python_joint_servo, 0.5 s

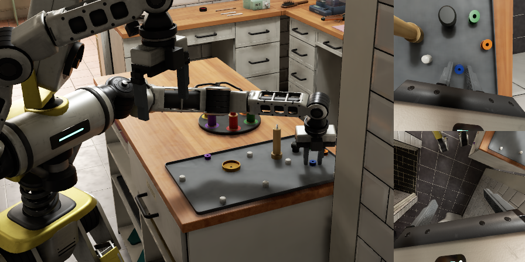R joints 152 -6 -131 51 -18 105 -137, 404 5 432, 0 0 -100, 0 100 0, 110. L joints 58 61 -45 49 54 -95 -76, 427 630 20, -15 21 -97, 83 56 0, 30. Torso joints 389. Base. Camera 1071 -747 848, -56 71 -43, 80 60 -5
right.servo_j([2.658, -0.106, -2.282, 0.895, -0.306, 1.833, -2.398])
right.gripper.move(0.110)
left.servo_j([1.006, 1.066, -0.791, 0.851, 0.941, -1.666, -1.319])
left.gripper.move(0.030)
torso.move(0.389)
base.move(0.000, 0.000, 0.000)

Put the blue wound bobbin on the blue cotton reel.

right.servo_j([2.661, -0.104, -2.282, 0.899, -0.306, 1.831, -2.397])
left.servo_j([1.013, 1.097, -0.781, 0.894, 0.950, -1.701, -1.316])
left.gripper.move(0.014)
